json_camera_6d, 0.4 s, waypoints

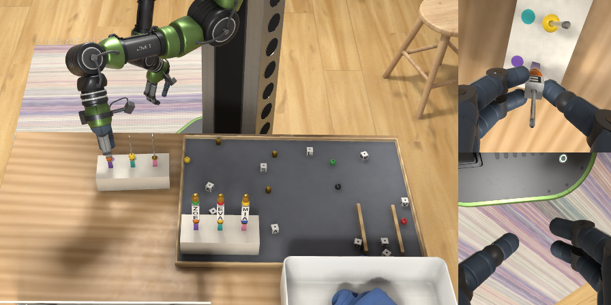R -243 -196 2307, -3 68 73, -62 56 -55, 27, tips 0 -23 145, 12 22 147, -12 22 147. L -295 -11 1602, 4 65 76, 25 73 -64, 10, tips 0 14 146, 12 -13 147, -12 -13 146. Base. Camera 2102, 2 -68 -73
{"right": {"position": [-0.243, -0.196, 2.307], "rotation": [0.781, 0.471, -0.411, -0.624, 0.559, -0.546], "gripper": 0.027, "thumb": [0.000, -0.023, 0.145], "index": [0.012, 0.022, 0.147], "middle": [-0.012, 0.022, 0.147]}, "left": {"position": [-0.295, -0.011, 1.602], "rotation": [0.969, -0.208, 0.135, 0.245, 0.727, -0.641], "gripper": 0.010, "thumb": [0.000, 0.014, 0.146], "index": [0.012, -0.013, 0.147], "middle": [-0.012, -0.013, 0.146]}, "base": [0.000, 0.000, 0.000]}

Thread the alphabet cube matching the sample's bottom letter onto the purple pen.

{"right": {"position": [-0.243, -0.196, 2.307], "rotation": [0.781, 0.472, -0.410, -0.624, 0.559, -0.546], "gripper": 0.027, "thumb": [0.000, -0.023, 0.146], "index": [0.012, 0.021, 0.147], "middle": [-0.012, 0.021, 0.147]}, "left": {"position": [-0.295, -0.005, 1.608], "rotation": [0.969, -0.207, 0.138, 0.247, 0.725, -0.643], "gripper": 0.014, "thumb": [0.000, 0.016, 0.146], "index": [0.012, -0.015, 0.147], "middle": [-0.012, -0.016, 0.146]}, "base": [0.000, 0.000, 0.000]}
